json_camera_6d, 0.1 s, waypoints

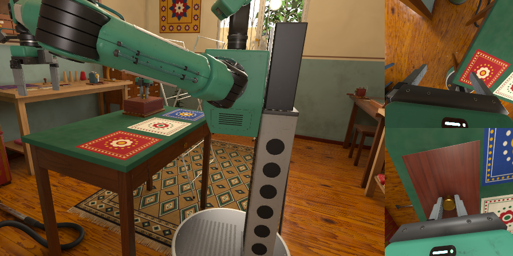R -320 -210 1514, -4 96 29, 91 16 -38, 29. L -460 -119 690, -4 95 30, 21 -28 94, 110. Base. Camera 1148, 4 -95 -29
{"right": {"position": [-0.320, -0.210, 1.514], "rotation": [0.404, -0.250, 0.880, 0.914, 0.155, -0.376], "gripper": 0.029}, "left": {"position": [-0.460, -0.119, 0.690], "rotation": [-0.977, -0.097, 0.190, 0.210, -0.281, 0.936], "gripper": 0.110}, "base": [0.000, 0.000, 0.000]}

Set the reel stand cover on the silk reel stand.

{"right": {"position": [-0.320, -0.206, 1.515], "rotation": [0.405, -0.260, 0.877, 0.914, 0.157, -0.375], "gripper": 0.019}, "left": {"position": [-0.460, -0.119, 0.690], "rotation": [-0.977, -0.098, 0.189, 0.210, -0.281, 0.937], "gripper": 0.110}, "base": [0.000, 0.000, 0.001]}
